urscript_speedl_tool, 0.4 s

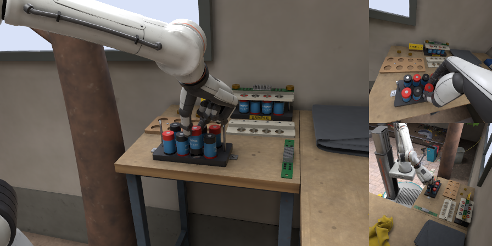R 4 340 765, -25 94 25, 72 1 69, 13, tips 21 42 176, 22 89 178, 9 64 89, -14 61 80, -31 59 72. Base. Camera 438, -3 39 92, 100 7 0

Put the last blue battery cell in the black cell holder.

speedl(in_tool([-0.002, 0.006, 0.011, 0.00, 0.00, 0.00]), a=5)
rq_move(255)
set_thumb([0.000, 0.000, 0.000])
set_index([0.000, 0.000, 0.000])
set_middle([0.000, 0.000, 0.000])
set_ring([0.000, 0.000, 0.000])
set_little([0.000, 0.000, 0.000])
set_base([0.000, 0.000, 0.000])
